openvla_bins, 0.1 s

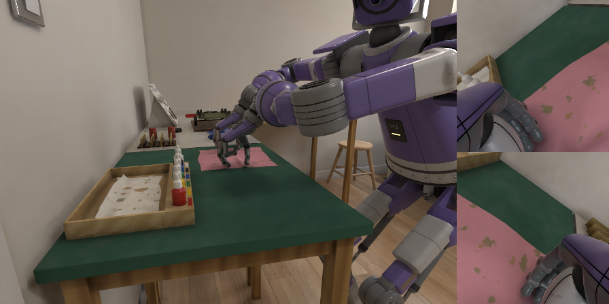R -10 -18 991, 0 97 26, -99 3 -12, 47, tips 15 0 124, 24 60 126, 6 62 125, -10 40 66. L 14 31 807, 0 96 26, 99 -3 11, 45, tips 14 -2 124, 24 -65 125, 6 -61 125, -10 -40 66. Base. Camera 259, -3 -96 -26

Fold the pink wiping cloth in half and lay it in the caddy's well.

127 128 128 128 128 128 75 128 128 128 128 127 128 128 127 128 128 128 128 127 128 128 128 128 128 73 128 128 128 128 129 128 128 129 128 128 128 128 128 128 128
